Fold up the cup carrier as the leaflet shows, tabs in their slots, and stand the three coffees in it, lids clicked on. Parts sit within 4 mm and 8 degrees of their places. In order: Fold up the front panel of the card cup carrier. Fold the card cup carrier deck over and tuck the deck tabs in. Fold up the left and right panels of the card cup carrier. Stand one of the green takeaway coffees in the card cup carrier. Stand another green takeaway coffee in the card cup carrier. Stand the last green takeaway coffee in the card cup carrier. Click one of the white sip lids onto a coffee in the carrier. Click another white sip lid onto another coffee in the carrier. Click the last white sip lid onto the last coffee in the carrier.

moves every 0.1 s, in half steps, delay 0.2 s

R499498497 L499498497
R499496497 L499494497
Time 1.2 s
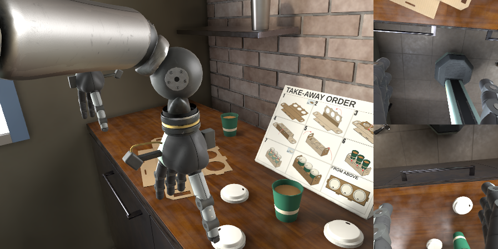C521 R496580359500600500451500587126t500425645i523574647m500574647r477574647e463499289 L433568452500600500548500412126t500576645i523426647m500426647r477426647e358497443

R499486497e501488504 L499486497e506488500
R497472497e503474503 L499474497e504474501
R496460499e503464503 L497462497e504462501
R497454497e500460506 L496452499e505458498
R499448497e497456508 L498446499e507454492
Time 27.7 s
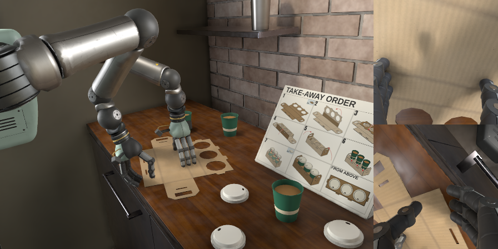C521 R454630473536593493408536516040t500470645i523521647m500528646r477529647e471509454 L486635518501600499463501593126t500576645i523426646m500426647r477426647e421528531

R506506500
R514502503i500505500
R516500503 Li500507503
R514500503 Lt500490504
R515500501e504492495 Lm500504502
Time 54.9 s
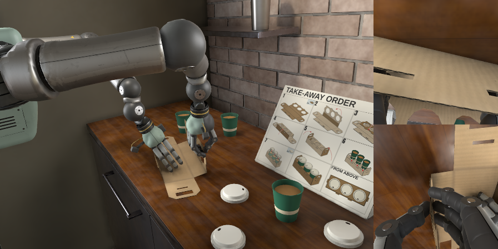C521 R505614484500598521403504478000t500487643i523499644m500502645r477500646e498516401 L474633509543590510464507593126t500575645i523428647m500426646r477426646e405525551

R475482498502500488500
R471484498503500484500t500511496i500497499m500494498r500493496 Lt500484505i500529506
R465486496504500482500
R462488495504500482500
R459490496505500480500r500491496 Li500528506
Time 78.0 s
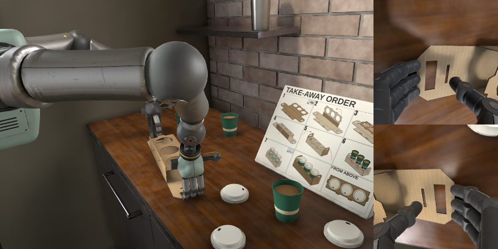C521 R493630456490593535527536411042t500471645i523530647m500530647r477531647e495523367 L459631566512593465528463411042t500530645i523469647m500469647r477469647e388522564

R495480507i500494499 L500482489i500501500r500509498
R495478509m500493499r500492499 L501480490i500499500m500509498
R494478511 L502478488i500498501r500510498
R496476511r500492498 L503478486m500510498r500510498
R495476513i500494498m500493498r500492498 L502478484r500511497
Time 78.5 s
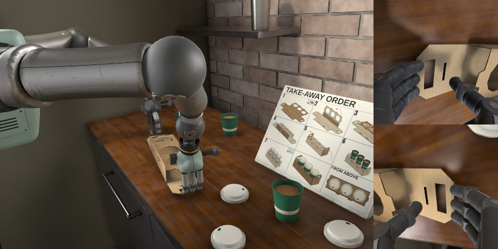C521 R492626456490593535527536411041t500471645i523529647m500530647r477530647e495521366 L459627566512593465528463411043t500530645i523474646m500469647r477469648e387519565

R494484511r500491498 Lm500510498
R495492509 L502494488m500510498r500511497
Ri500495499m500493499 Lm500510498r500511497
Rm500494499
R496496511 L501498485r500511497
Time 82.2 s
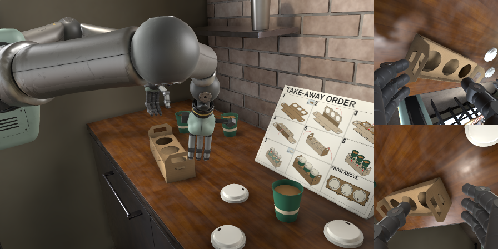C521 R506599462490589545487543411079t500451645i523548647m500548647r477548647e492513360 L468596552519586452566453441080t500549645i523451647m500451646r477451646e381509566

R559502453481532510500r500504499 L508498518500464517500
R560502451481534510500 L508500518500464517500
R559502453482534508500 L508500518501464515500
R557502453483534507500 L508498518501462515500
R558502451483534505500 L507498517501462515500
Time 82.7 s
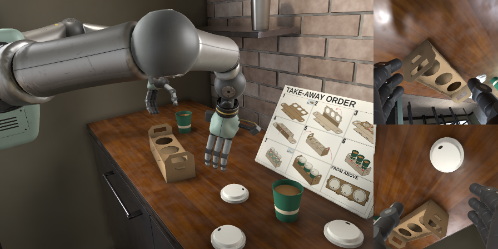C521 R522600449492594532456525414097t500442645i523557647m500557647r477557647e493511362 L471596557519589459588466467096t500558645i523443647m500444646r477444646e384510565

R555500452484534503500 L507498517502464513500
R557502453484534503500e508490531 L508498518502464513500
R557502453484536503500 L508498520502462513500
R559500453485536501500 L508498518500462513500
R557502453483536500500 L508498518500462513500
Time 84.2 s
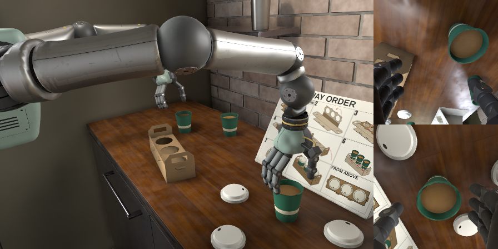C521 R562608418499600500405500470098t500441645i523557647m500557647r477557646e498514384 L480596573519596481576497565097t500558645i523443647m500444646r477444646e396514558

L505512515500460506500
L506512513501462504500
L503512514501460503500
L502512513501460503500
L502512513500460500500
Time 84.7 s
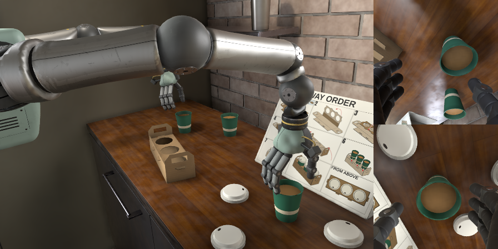C521 R562608419500600500405500470098t500441645i523557647m500557647r477557646e498514384 L483599578519598489547501588097t500558645i523443647m500444646r477444646e401517555

L504512512500460500500
L503512514500462500500
L504512512502462501500
L504512512502460501500
L502512511500460500500
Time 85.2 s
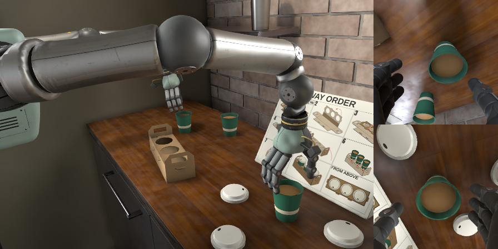C521 R561608419500600500405500470098t500441645i523557647m500557647r477557646e498514384 L485602582521598497510501599097t500558645i523443647m500444646r477444646e403520554

L502512511500462500500
L502512513500464500500
L501508509500470500500
L497504503502482501500
hold
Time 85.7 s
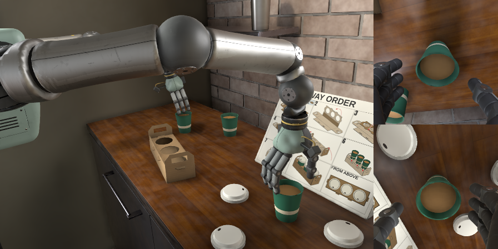C521 R561608419500600500405500470098t500441645i523557647m500557647r477557646e498514384 L487606586520598504475501597097t500558645i523443647m500444646r477444646e408524549

L492500497500500500500
hold
hold
hold
hold
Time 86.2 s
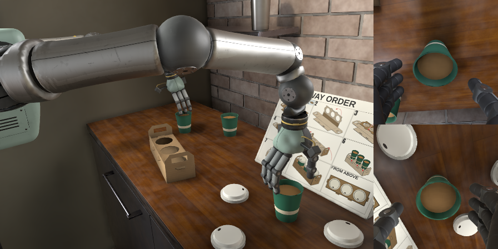C521 R561608418500600500405500470098t500441645i523557647m500557647r477557646e498514384 L488607587519598506470500595097t500558645i523443647m500444646r477444646e411525546

hold
R494496500
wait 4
R493500502 L491500497
R488506509 L491512495
R483516513499502497500t500503499m500500499r500497500 L492526493t500496500i500501500m500502500r500502500
R486522510t500506499i500496499m500496499r500494500 L494532494t500492500i500505500m500506500r500506500
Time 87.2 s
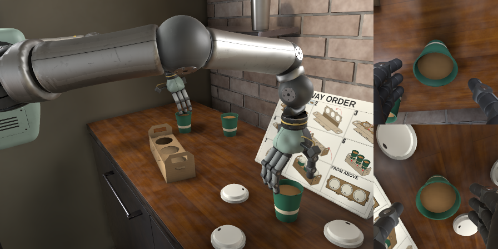C521 R561608419500600500405500470098t500441645i523557647m500557647r477557646e498514384 L488607587519598506470500595097t500558645i523443647m500444646r477444646e411525546

R492526504t500509500i500493500m500493500r500491501 L495530496t500489500i500508500m500509500r500509500e527526465
R496528501t500510500i500490499m500490500r500489500 L497530497500500500500t500490500i500511500m500511500r500511500e530528458
R496524499t500508500i500489500m500489500r500488500 L499524497i500512500m500512500r500512500e525524464
R496514499t500506500i500488500m500488500r500488500 L497512497t500495500i500512500m500512500r500512500
Rt500505500i500488500m500488500r500489500 Lt500505500i500512500m500512500r500512500
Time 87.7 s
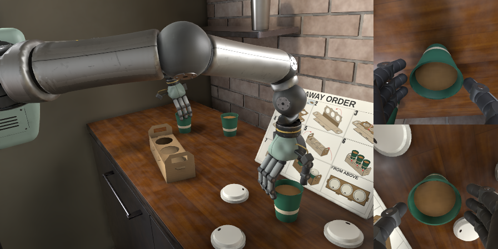C521 R559614421501600500404501471085t500449645i523551647m500551647r477549647e498517383 L488615586518598505470501595080t500549645i523450647m500451646r477451646e414530541

Rt500506500i500488500m500488500r500489500 Lt500508500i500512500m500507500r500512500
Rt500495500i500488500m500501500r500489500 L488498498t500504500i500507500m500501500r500506500
Rt500499500i500501500m500499500r500501500 Lt500495500i500498500r500498500
Rt500504500i500503500m500498500r500502500 Lt500490500i500498500m500502500r500498500
Rt500511500i500503500m500496500r500502500 Lt500488500i500499500m500504500r500499500
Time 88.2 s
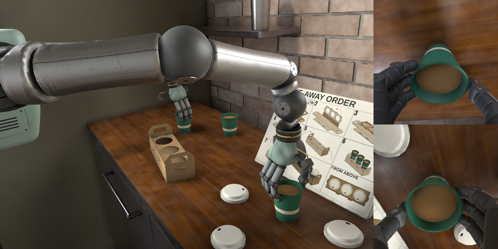C521 R559616420501600500404501471071t500452645i523535647m500541647r477534647e498518383 L489617586518598505470500595073t500553645i523467647m500462647r477468646e416532539

R496494501t500509500i500499500r500498500 L489494494t500491500
R496484499t500509499i500495499m500492499r500495499 L490476492t500490499i500504499m500509499r500504499e491484514
R496472499t500508500i500494499m500490499r500494499 L488454492500504500500t500491500i500505499m500511499e477462534
R494466500m500489499r500494499 L483436483500516500500i500506499r500505499e464448549
R491468501t500508500 L476430472500528500500i500505499
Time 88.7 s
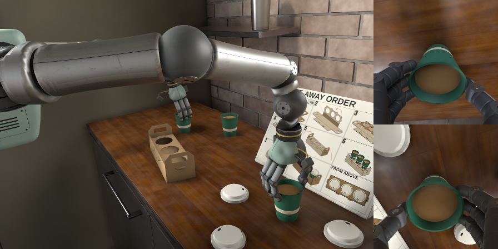C521 R559615420501600500404500471070t500454645i523536647m500541647r477535647e498518383 L489615586518598505470500595069t500547645i523464647m500460647r477465647e415530540

R494478500i500496500 L476428466500536500500r500504500
L477432462500538500500
L482434462500540500500
L482434462499540502500e486452503
R496496501 L482436462497540501500e489440496
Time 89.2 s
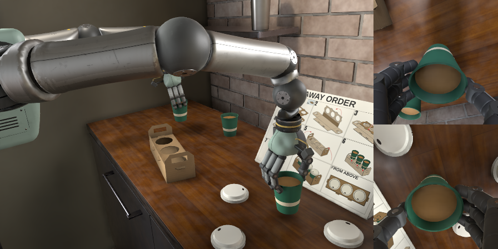C521 R559610420501600500404501471069t500454645i523535647m500540647r477533646e498515382 L486597580519598501495499600069t500547645i523466646m500461647r477466646e402516554

L478442460498538499500e486444497
L472456454500538500500
L471470445500538500500
L471484439499538502500
L469494432499540502500
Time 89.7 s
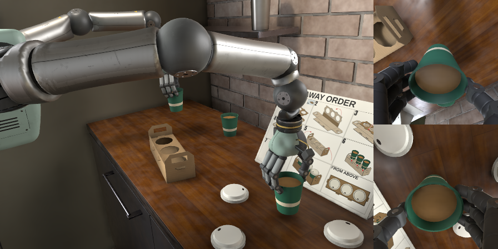C521 R559610420501600500404501471069t500454645i523535647m500540647r477533646e498515382 L481582569518598494532500595069t500547645i523466646m500461647r477467647e395502556

L469498432500540500500
L469498432498538499500
L467498431498538499500
L469500432500540500500
L472508441500538500500
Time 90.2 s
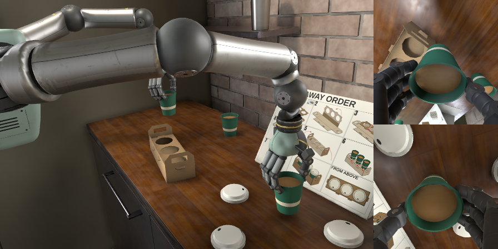C521 R559610420501600500404501471069t500454645i523535647m500540647r477533646e498515382 L474581551515598488564500577069t500547645i523466646m500461647r477467647e389498559

L476518449499538502500
L481534464499538502500
L488548479498538499500e522516493
L493552491498534499500e522518493
L494546498500528500500e522516491
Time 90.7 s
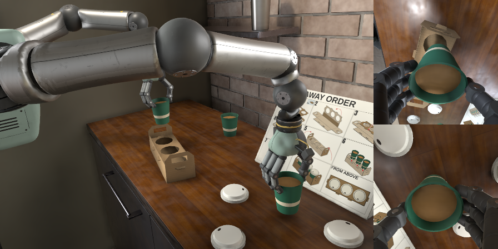C521 R559610420501600500404501471069t500454645i523535647m500540647r477533646e498515382 L468585535509598484587500549069t500547645i523466646m500461647r477467647e389499560

L496526501500516500500
L496506501
hold
hold
hold
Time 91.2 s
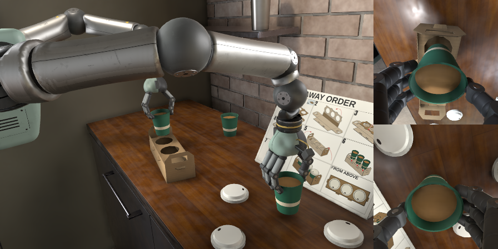C521 R559610420501600500404501471069t500454645i523535647m500540647r477533646e498515382 L467595534505598481595501530069t500547645i523466646m500461647r477467647e392502559

L497498501
L497498503
hold
hold
hold
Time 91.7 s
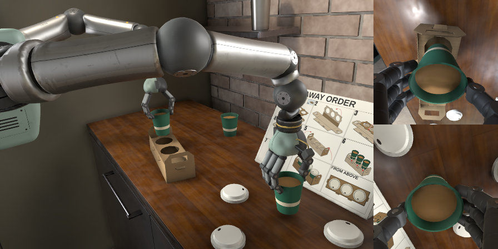C521 R559610420501600500404501471069t500454645i523535647m500540647r477533646e498515382 L467595534505598482595500530069t500547645i523466646m500461647r477467647e392502559

R480476514 L496512499
R464454530 L497530497501500498500
R448436543 L495538496
R438424550e492450504 L495538496
R434418555499500502500e490442511 L496544499
R433418557e488440517 L496548499i500503500
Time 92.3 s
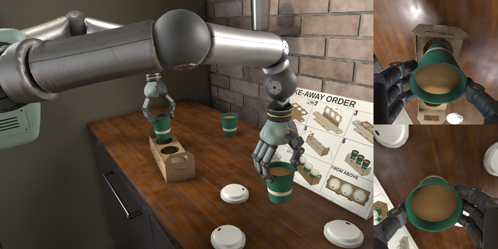C521 R553602426501600500404501471069t500454645i523535647m500540647r477533646e497511380 L467601534506598482595500530069t500547645i523466646m500461647r477467647e392505559

R430428558e487444523 L497546501
R427440561e484444526 L496540499
R418460568e489460532 L498530499
R412476575e495478537 L496522501t500493500i500503500m500507499r500503500
R412490575e496480547 L496510501t500498500i500501500m500502500r500501500
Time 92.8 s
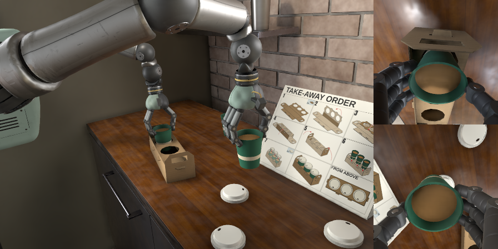C521 R535583441501600500404501471069t500454645i523535647m500540647r477533646e493494382 L467613533506598482595500530069t500547645i523465647m500461647r477467647e395512559

R414496575e492476552 Lt500501500i500499500m500499500r500499500
R414498573e493484555
R412496575e496492558 L496502501i500498500m500499500r500498500
R412496575e495496562 Lt500501500m500499500
R412498573e493498568 L496494499i500498500m500499500r500498500
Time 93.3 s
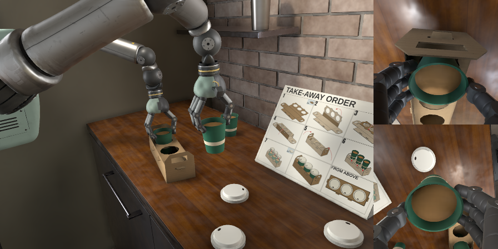C521 R512581461501600499404500471069t500454645i523535647m500540647r477533646e491488393 L468616533506598482595500530072t500549645i523465647m500459647r477466647e395514559

R412498575e489500573 L496474499t500505500i500495500m500495500r500495500
R415502572e486502574 L496450499t500509500i500488500m500491500r500488500
R427528561e492518569 L494436504502498501500t500512500i500484500m500489500r500483500
R443554546502498501500e497534561 L493432513504496501500t500508500
R470564525e502536541 L488432534508488503500t500502500
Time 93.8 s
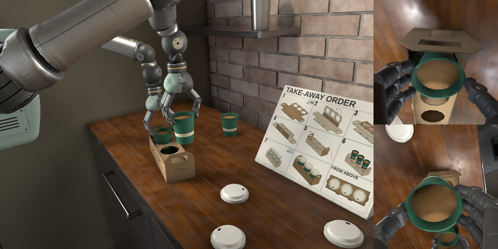C521 R489581481500600499404500471069t500454645i523535647m500540647r477533646e488487410 L467612534506598482595500530080t500553645i523460647m500455647r477461647e394511559

R492556506e507534522 L482438557513478507500t500498500
R499530496 L476442574516470508500t500497500
R499508496 L474448580518468509500t500497500
R499496497500500500500 L476458568514474507500t500497500
L481470548511482506500e504476489
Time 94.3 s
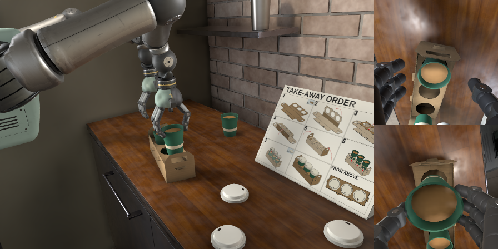C521 R481595488500600500405500470069t500454645i523535647m500540647r477533646e489494419 L463595546504600491590500544093t500558645i523447647m500447647r477447647e389500560

L489484526507490505500e507482487
Rm500491499r500497500
L499498497
hold
hold
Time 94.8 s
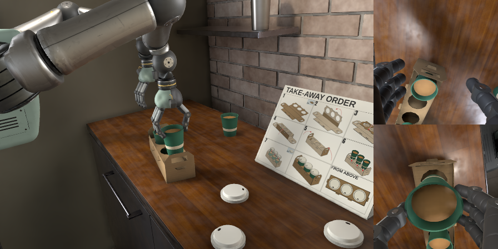C521 R481595488500600500405500470069t500454645i523535647m500540647r477533646e489495419 L460588558500600500582500557090t500555645i523447647m500447647r477447647e387495559

hold
R499496497 L498498495
R499496496
hold
hold
hold
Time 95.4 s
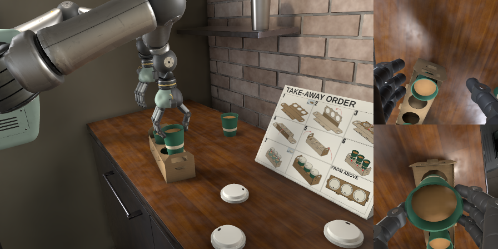C521 R482595488500600500405500470069t500454645i523535647m500540647r477533647e489495419 L460588558500600500582500557090t500555645i523447647m500447647r477447647e388495559

R497512501
R497528503
R497538503 L499498497
R497538501
R496542499501500498500
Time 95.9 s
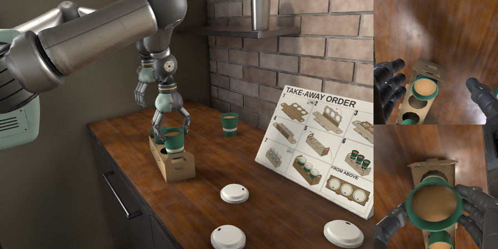C521 R481599488500600500405500470069t500454645i523535647m500540647r477533647e489497420 L460588557500600500582500557090t500555645i523447647m500447647r477447647e388495559

R497546497
R499544497
R499538497
R499528497
R499520497t500507500i500497500m500493499r500497500
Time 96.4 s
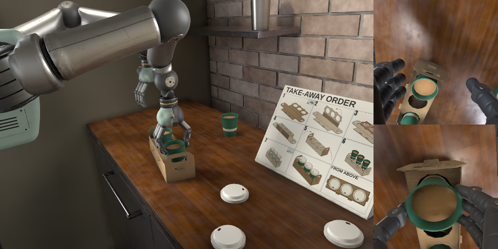C521 R481611489500600500405500470069t500454645i523535647m500540647r477533647e491504423 L460588557500600500582500557090t500555645i523447647m500447647r477447647e388495559

R499510497t500502500i500499500m500498500r500499500
Rt500499500i500501500m500501500r500501500
hold
Rt500499500i500501500m500501500r500501500
Rt500499500i500501500m500501500r500502500
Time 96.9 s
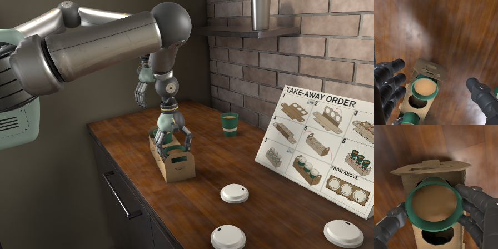C521 R481615489500600500405500470072t500452645i523536647m500541647r477534647e491507424 L460588557500600500582500557090t500555645i523447647m500447647r477447647e388495559

Rt500497500i500503500m500503500r500504500
Rt500494500i500507500m500505500r500507500
Ri500510500r500510500
Rr500510500
Rt500499500
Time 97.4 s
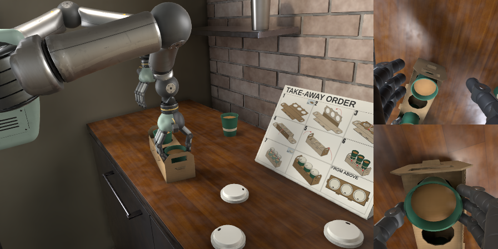C521 R481615489500600500405500470079t500448645i523540647m500545647r477539647e491507424 L460588557500600500582500557090t500555645i523447647m500447647r477447647e388495559

Rt500502500
Rt500503500r500501500
Rt500504500
Rt500504500
hold
R499494497t500499500i500503500m500503500r500503500
R499474497t500495500i500507500m500506500r500506500e496480501
R497452497t500494500i500506500
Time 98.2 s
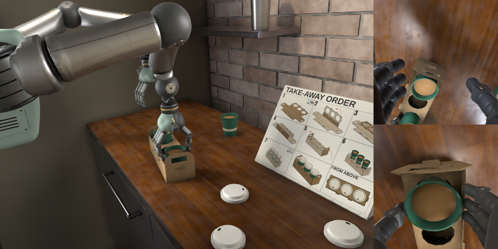C521 R481615489500600500405500470079t500450645i523546647m500547647r477547647e491507424 L460588557500600500582500557090t500555645i523447647m500447647r477447647e388495559

R496438499
R496432499t500498500
R496436499
R499446497
R499468497
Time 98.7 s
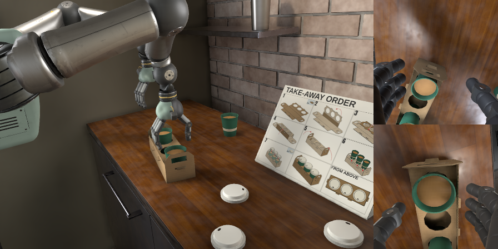C521 R481603489501600500405501470089t500445645i523552647m500552647r477552647e490499421 L460588557500600500582500557090t500555645i523447647m500447647r477447647e388495559

R499488497
hold
hold
hold
B500500499
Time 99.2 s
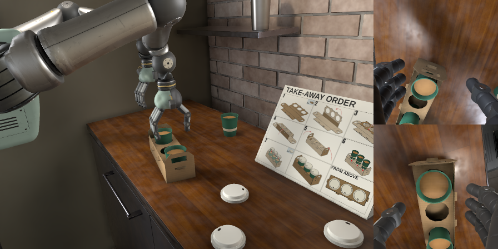C521 R481596489500600500405500470089t500445645i523552647m500552647r477553647e489495420 L460588557500600500582500557090t500555645i523447647m500447647r477447647e388495559

B502500491
B504498476
B507497458
B509496445
B511496436
B512495435
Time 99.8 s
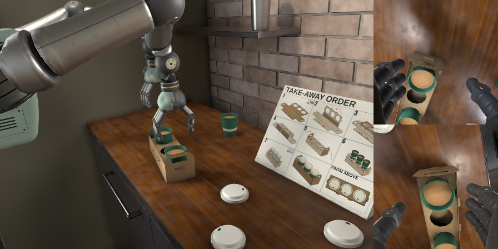C521 R486596482501600500403501476089t500445645i523552647m500552647r477553647e490495412 L469588552501600500586500551090t500555645i523447647m500447647r477447647e398495557

B511495437
B509496444
B507497456
B505498472
hold
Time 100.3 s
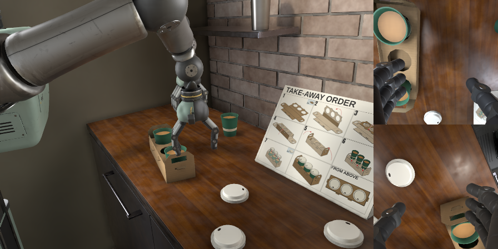C521 R502596452500600500400500500089t500445645i523552647m500552647r477553647e488495384 L502588524500600500595500530090t500555645i523447647m500447647r477447647e433495547

hold
hold
hold
hold
hold
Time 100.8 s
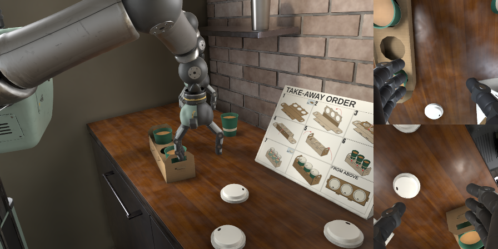C521 R503596445500600500400500505089t500445645i523552647m500552647r477553647e487495378 L507588517500600500597500525090t500555645i523447647m500447647r477447647e440495543

Ri500501500m500501500r500501500
Rt500496501i500509500m500505500r500509499
Rt500489502i500524497m500512501r500524497
Rt500483501i500534492m500517500r500534492
Rt500484499i500541482m500517499r500541483
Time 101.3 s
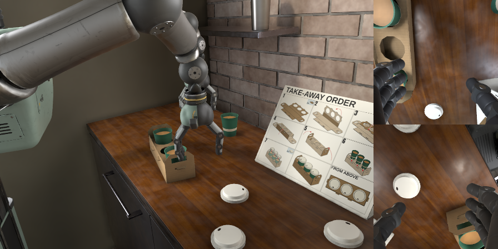C521 R504596445500600500400500505091t500445645i523554647m500553647r477554647e487495378 L507588517500600500597500525090t500555645i523447647m500447647r477447647e440495543

Rt500488498i500528485r500528485
Ri500517489r500517489
hold
hold
R514514497508494501500t500502500m500497500 L508504520498488495500t500502500i500497500m500497500r500497500
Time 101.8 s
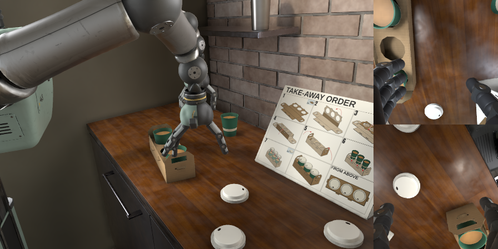C521 R503596445500600500400500505126t500426645i523600631m500574646r477600631e487495378 L507588517500600500597500525090t500555645i523447647m500447647r477447647e440495543

R531532492516488502500t500507500m500494500 L521512542494474492500t500503500i500496500m500496500r500496500
R545546488523484502500t500510500m500491500 L529518557493466489500
R552552491527480503500t500511500m500490500 L532520558493464489500
R557556489528480504500t500510500m500489500 L533520563494462487500
R557556489531480503500t500508500m500489500 L534518561494462487500t500501500
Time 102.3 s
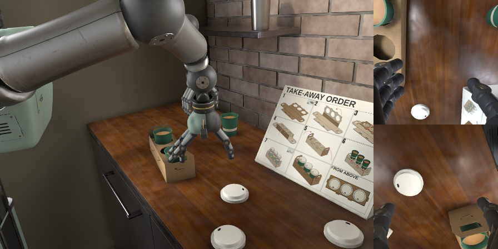C521 R509602445499599510400499497120t500430645i523602629m500568647r477603629e489501372 L511591525506600497591496540095t500557645i523444647m500444647r477444647e438498547

R555556488531480503500t500507500m500489500 L531518562493462489500
R553554487529480502500t500506500m500495500 L530518559491464488500
R546546491523482502500t500506500m500495500 L531520562490462488500
R534534493517486500500t500503500m500499500 L533522563490462488500
R516516497511494500500t500499500i500499501m500492500r500499501 L534520561490464488500
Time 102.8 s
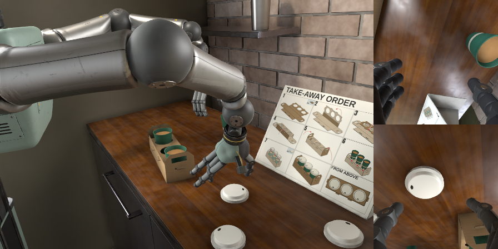C521 R525617443491593535403499478093t500442645i523602629m500553647r477603629e490516362 L521596542517598494571492570097t500558645i523443647m500444647r477444647e436506553

Rt500498499i500500499m500499500r500500499 L534518561487464489500
Rt500501499 L532518560487464489500
Rt500501500i500501499m500501500r500501499 L530518558487466489500
Rt500505500i500500501m500494500r500501499 L528518552489468490500
Rt500502500i500501500m500501500r500503497 L524514540491474490500
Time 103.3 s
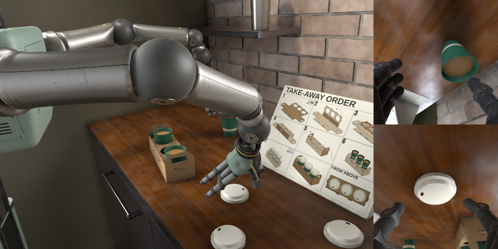C521 R530622442488590542404500472088t500443645i523601630m500549647r477600631e490521362 L531602559529595491542496591097t500558645i523443647m500444647r477444647e437516554

Rt500504500r500504497 L512506521496484494500
hold
Rt500502500 L496496499
Rr500501499
hold
